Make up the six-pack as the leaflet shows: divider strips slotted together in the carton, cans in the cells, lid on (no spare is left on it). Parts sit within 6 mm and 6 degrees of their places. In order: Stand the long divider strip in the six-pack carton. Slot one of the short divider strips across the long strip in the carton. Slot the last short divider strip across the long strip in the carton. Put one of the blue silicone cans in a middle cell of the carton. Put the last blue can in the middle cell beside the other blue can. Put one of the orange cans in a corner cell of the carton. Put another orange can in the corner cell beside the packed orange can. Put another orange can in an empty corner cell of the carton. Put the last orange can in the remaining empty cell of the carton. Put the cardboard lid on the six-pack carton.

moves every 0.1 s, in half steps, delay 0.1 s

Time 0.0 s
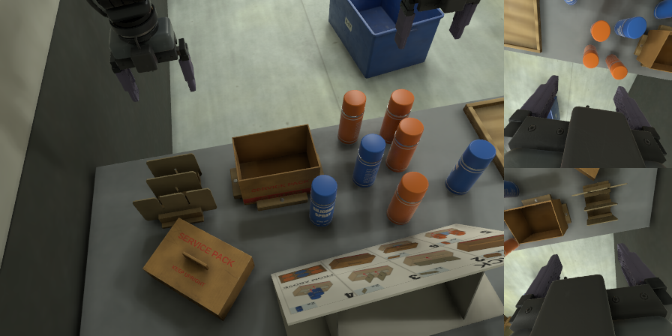C557 R447625370500600500401500485094e425580457 L569628395500600500401500486094e546585482

hold
B503504500
B511514500
B521526500
B528534500
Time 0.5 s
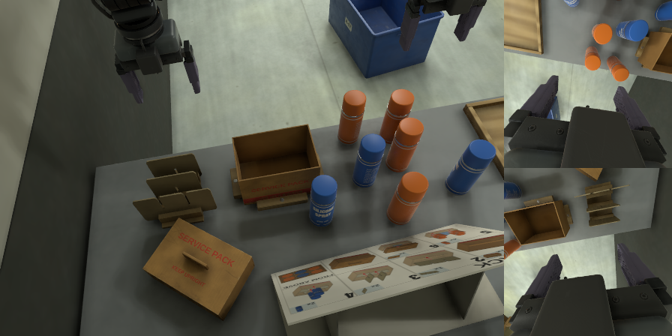C557 R453625366500600500401500485094e432581454 L575629391500600500401500486094e553585478

B529535500
B523528500
B514517500
hold
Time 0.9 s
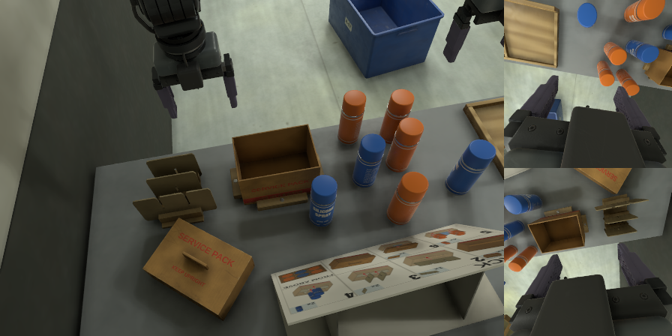C557 R468625357500600500401500485094e446580445 L590628382500600500401500486094e567585470

hold
hold
hold
hold
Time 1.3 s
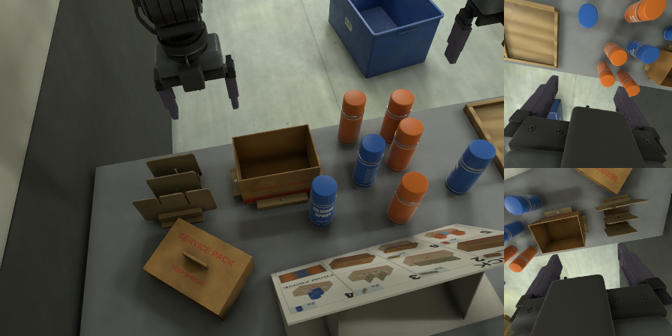C557 R467625358500600500401500485094e445580445 L589628383500600500401500486094e566585470

hold
R491508494492500499460 L485508495492500499460
R484518489484496497460 L469516491484504497460
R473528489484486499460 L457526492484516497460
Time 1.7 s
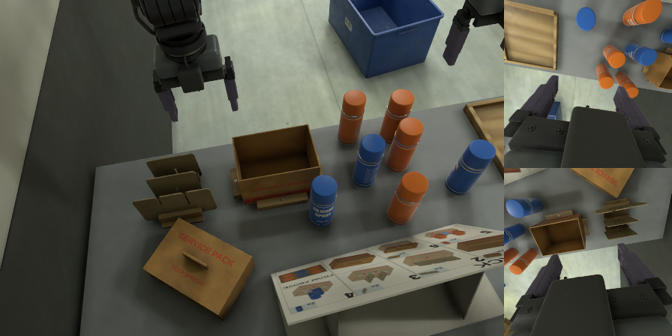C557 R465627357501600494401500484094e444582448 L586630382501600494401500487094e564586473

R474530485487474502500 L453526490487526496500
R474528485491466503460 L453524488490532496460
R474526487493464503460 L455524490494536497460
R475528490493466503473 L457522490495536495463
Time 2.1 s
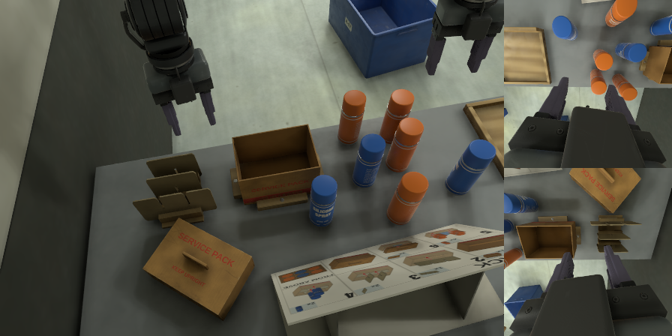C557 R458634353502599487409496459031e441584449 L574636379501599486401503514041e561588476

R477526490493466503500 L457522492495534495500
R475526490495464503500 L459524493495536495500
R475526490495464505500 L457524492496536497500
R475526490495464505500 L457522492496534497500
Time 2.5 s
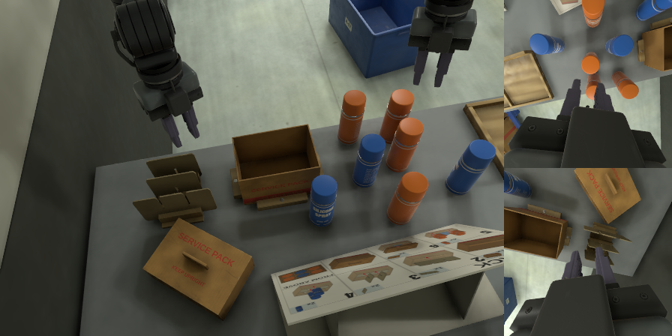C557 R453640351502599483424491436025e437584449 L565642378500598483408507540026e559589478

R477526490495464503500 L457522492495536495500
R476526488495466503500 L459522493495536495500
R476526488495466503500 L457522490494536497500
R475524490495464503500 L455522490494536497500
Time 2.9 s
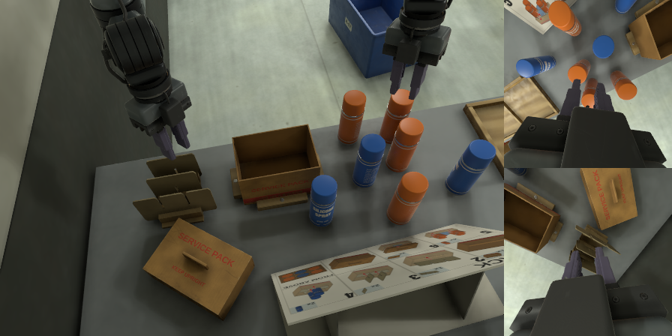C557 R448646349505598481445487418025e433583447 L555647376498598479423513563026e559589478

R475524490493464503500 L457522492497534495500
R477526490493466503500 L457524492497534495500
R477526490495466505500 L457524492494536497500
R475526490495464505500 L457522492494536497500
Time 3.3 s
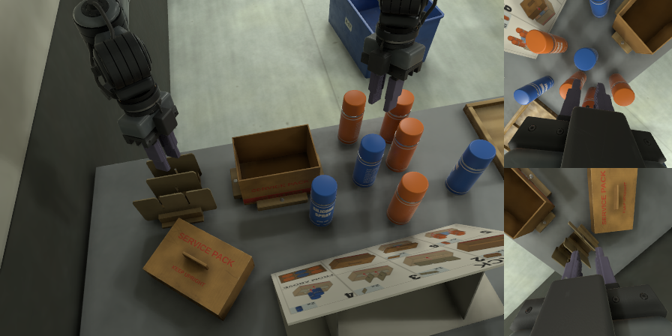C557 R443651347507598479466482408025e428580444 L546651375496597477441517579026e560588476

R475526490495464503500 L457522492497536495500
R475526490495466503500 L455522492497536495500
R478524488495466503500 L457522492494536497500
R477526490495466503500 L459522493494534497500
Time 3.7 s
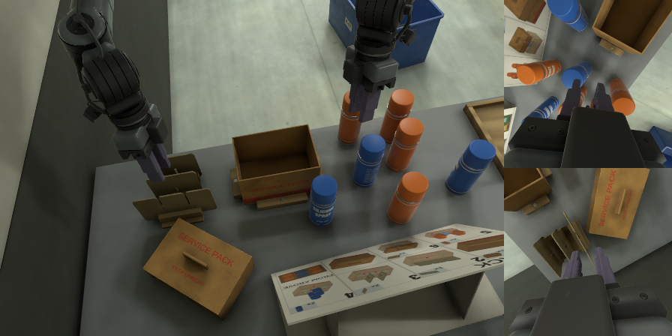C557 R438657344510597478493479403025e423576439 L537656373493597475466521592026e560586472

R479524490495466503500 L460522495497532495500
R483518493495474503500 L468516496496526497500
R489512494498484502500 L478510496498518500500
R494508499500492500500 L490506498
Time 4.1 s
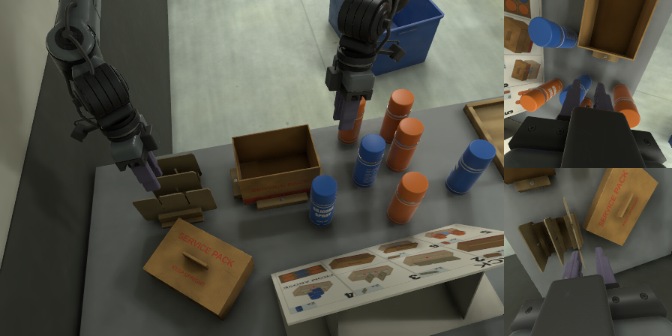C557 R434661343512597477513476404025e421571434 L530660372490596475485524596026e560585469

L496500497500502500500
hold
hold
hold
Re493494495
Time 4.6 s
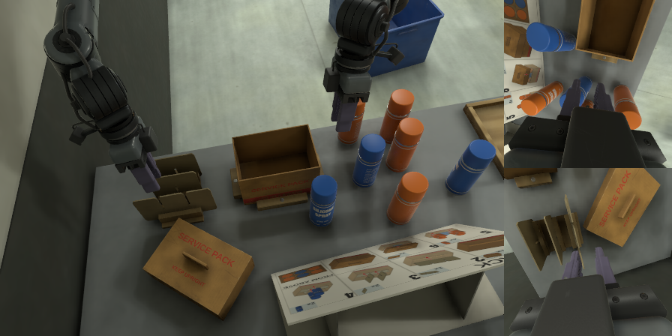C557 R434662343513597478514476404025e421571434 L529660372490596475486524596026e559584468

Re488482486
Re487476480
Re491474480
Re493474481
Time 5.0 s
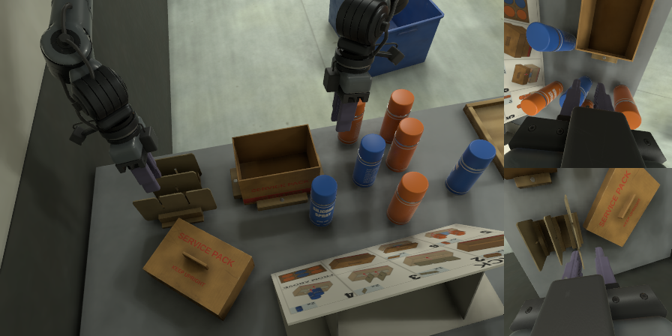C557 R434662343512597477514476404025e418567430 L529660372489596475486524596026e559584468

Re497474481
Re499474480
Re503476482
Re503478484
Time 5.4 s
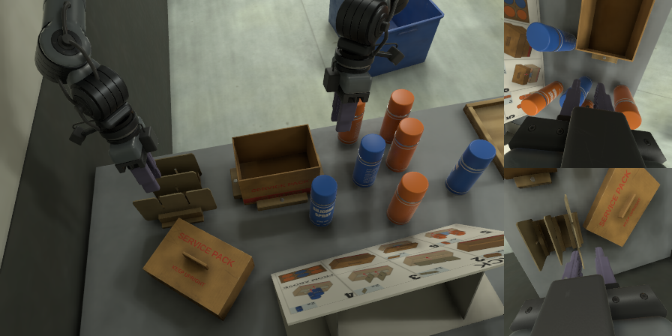C557 R434662343512597477514476404025e418561426 L529660372490596475486524596026e559584468

Re505480485
Re506482487
Re506482489
Re506484491
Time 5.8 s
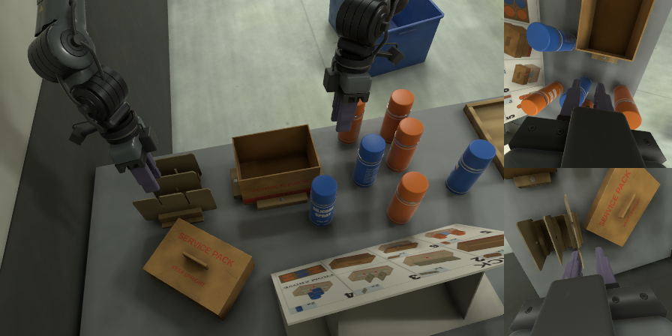C557 R434662343513597477514476404025e419557423 L529660372490596475486524596026e559585468

Re503486492
hold
Re499488494
hold
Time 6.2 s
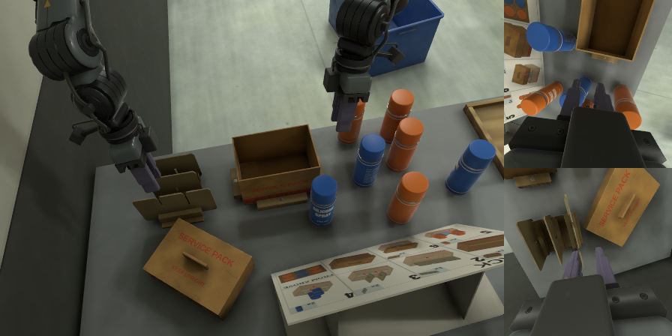C557 R434662343513597477513476404025e420555421 L529660372490596475486524596026e559585468

Re495486493
hold
Re493484495
R500500500
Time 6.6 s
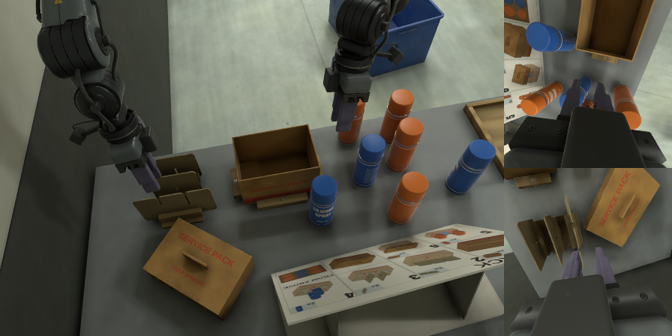C557 R434662343513597477513476404025e418552420 L529660372490596475486524596026e559585468

Re493482493
Re493478491
hold
Re499482494
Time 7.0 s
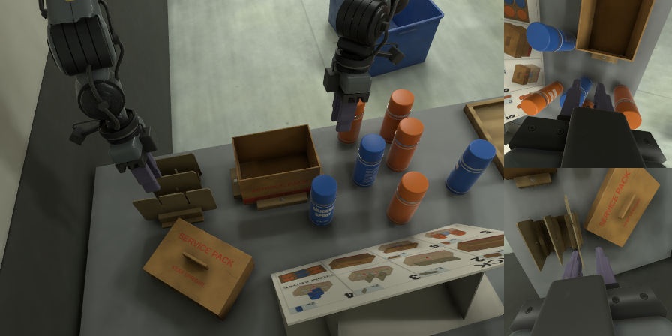C557 R434661343512597478514476404025e418549418 L529660372489596475486524596026e559584468

hold
hold
hold
hold
Le513494494
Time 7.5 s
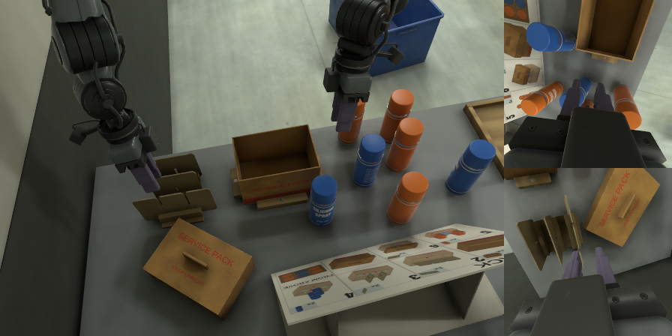C557 R434661343513597478514476404025e418547417 L529660372490596475486524596026e559584468

L498500500e527486482
Le535480474
R500500500 Le533478471
L500498500500500500500e531474471
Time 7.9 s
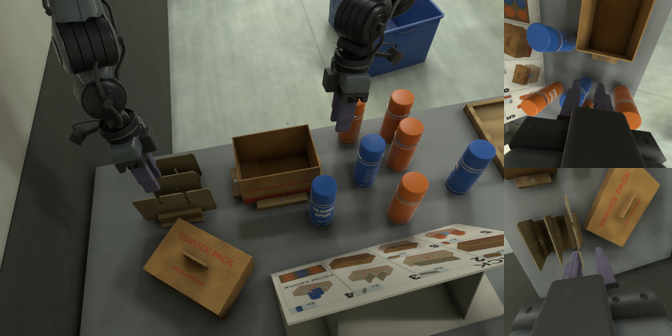C557 R434662343513597478514476404025e417547417 L529660372490596474486524596026e566581463

Le529472471
Le526470468
Le522468467
Le520466469
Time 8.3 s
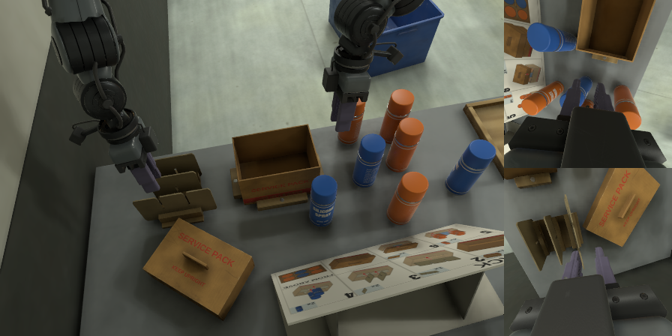C557 R434662343513597478514476404025e417547417 L529660372490596474486525596026e572574456

L500500500e518466469
Le516464468
Le511464470
Le507462471
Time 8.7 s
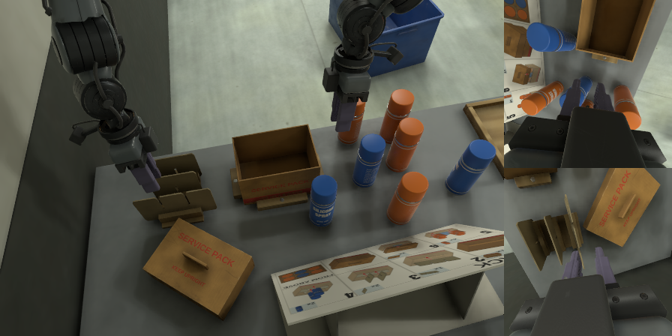C557 R434662343513597478514476404025e417547417 L529660372490596474485524596026e575566449

Le505462470
Le503462472
Le501464472
L498500500e499462473
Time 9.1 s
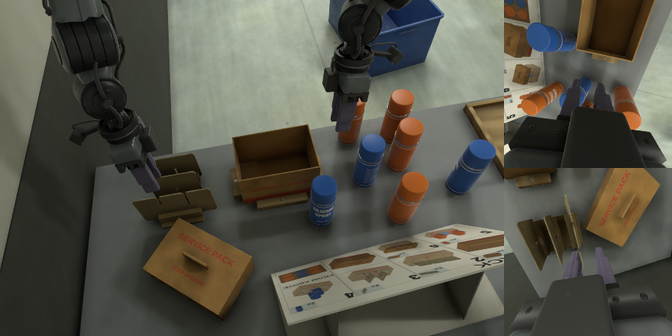C557 R434661343513597478514476404025e418547417 L529660372490596474485524596026e576558443

Le495462473
Le492460474
Le490462478
Le486462477
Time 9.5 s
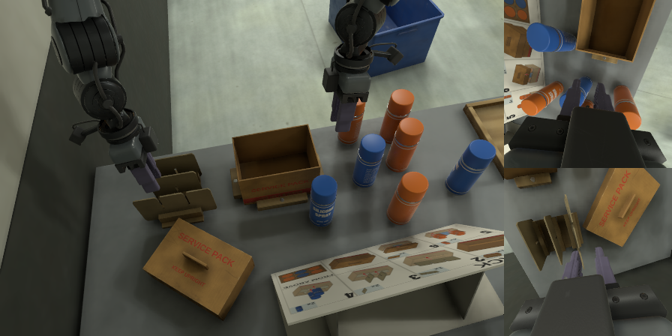C557 R434661343513597478514476404025e418547417 L529660372490596474485524596026e574550437

Le482460477
Le483466481
hold
hold
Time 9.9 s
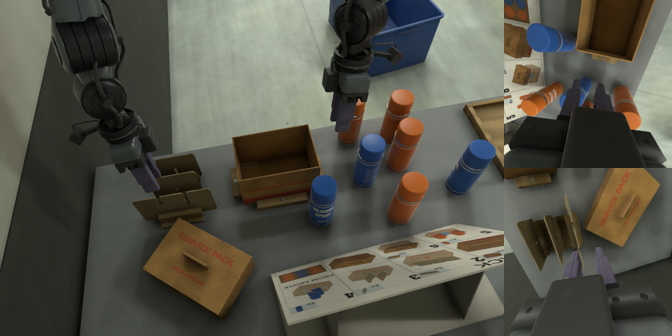C557 R434662343513597478514476404025e417547417 L529660372490596474485524596026e571543434

L500500502
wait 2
L500500500
hold
Re490494496 Le505500497
R500498500
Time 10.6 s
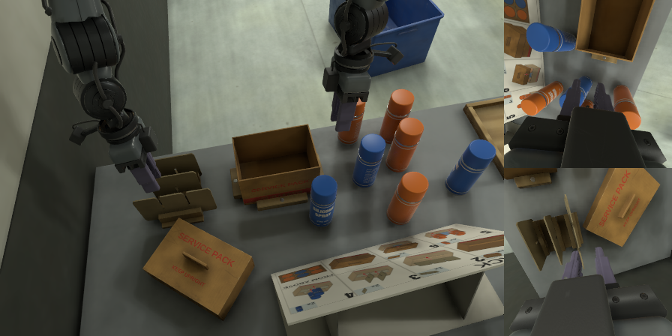C557 R434662343512597478514476404025e417547417 L529660372490596474485524596026e572543433

Re480498497 L500498500e511502498
Re478502496 Le513504496
Re478504496 Le515506496
Re478502496 Le515508496
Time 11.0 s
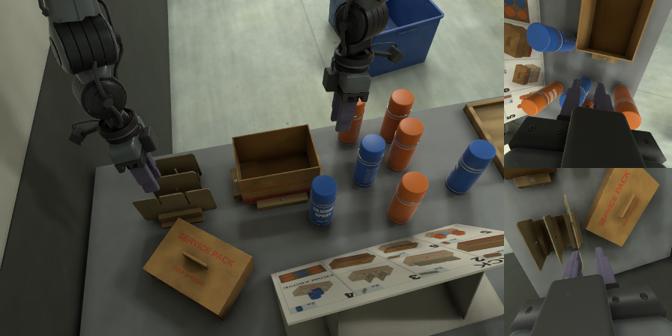C557 R434661343512597477514476404025e413547416 L529660372490596474486524596026e574544433

Re478504496 Le515508496
Re478506498 Le515510496
Re478508498 Le515510496
Re476508498 Le515512496
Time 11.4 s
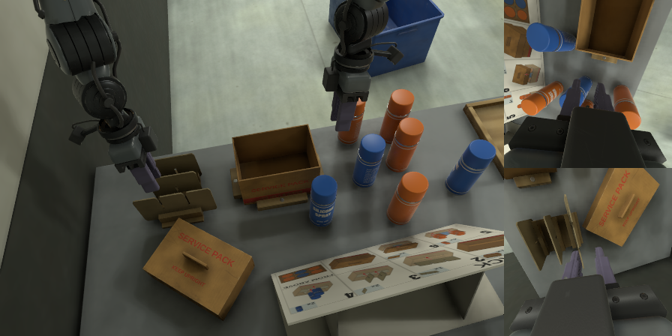C557 R434661343512597477514476404025e408548416 L529660372490596474486524596026e577547432

Re478510498 L498498500e515512496
Re478512500 Le516514499
Re480512501 Le514514498
Re480514501 Le514516498
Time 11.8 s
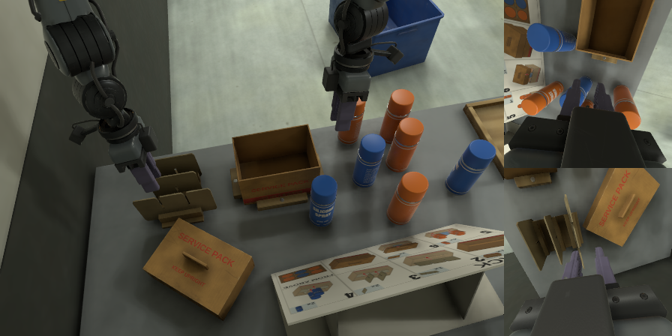C557 R434661343513597477514476404025e403551416 L529660372490596474485524596026e581550431

Re481516503 Le514516500
Re483516503 Le512516500
Re486514502 Le510514500
Re486516502 Le510516500
